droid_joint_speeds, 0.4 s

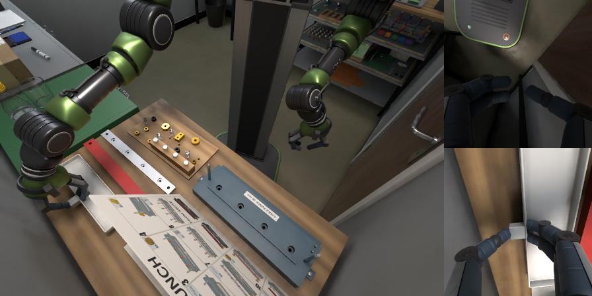R joints 12 23 60 -10 -44 -164, 652 -352 35, 0 0 -100, -92 39 0, 20, tips 0 -19 144, 12 19 146, -12 19 146. L joints -20 -33 106 -34 -94 -57, 209 239 -27, 0 0 -100, -15 99 0, 20, tips 0 19 129, 12 -17 130, -12 -17 130. Torso joints 767. Base. Camera 733 97 604, -55 -17 -82, -33 95 2

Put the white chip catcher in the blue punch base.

[-0.12, -0.37, 0.76, -0.46, -0.71, 0.84, 0.96, 0.000, 0.000, 0.000, 0.000, 0.000, 0.000, 0.000, 0.000, 0.000, 0.00, 0.00, 0.00, 0.00, 0.00, 0.00, 0.84, 0.000, 0.000, 0.000, 0.000, 0.000, 0.000, 0.000, 0.000, 0.000, 0.000, 0.000, 0.000, 0.000]
